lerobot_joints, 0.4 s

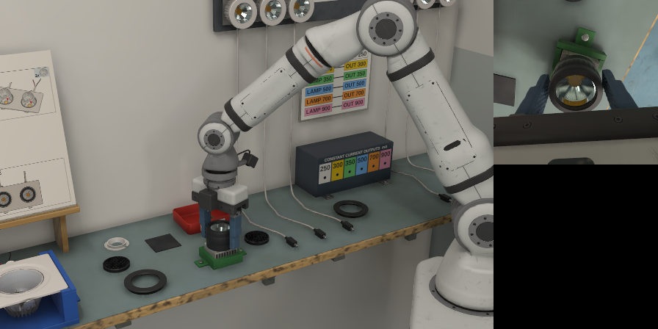R joints -3 25 107 0 47 -64, 562 28 52, 0 0 -100, -92 40 0, 66. Torso joints 432. Camera 183 1211 724, 24 -89 -38, -96 -27 0
{"j1.pos": -3.1, "j2.pos": 25.2, "j3.pos": 107.4, "j4.pos": 0.3, "j5.pos": 47.4, "j6.pos": -63.6, "grip.pos": 60, "t1.pos": 432.3}

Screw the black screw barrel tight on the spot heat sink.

{"j1.pos": -3.1, "j2.pos": 25.2, "j3.pos": 107.5, "j4.pos": 0.3, "j5.pos": 47.3, "j6.pos": -119.4, "grip.pos": 60, "t1.pos": 432.3}
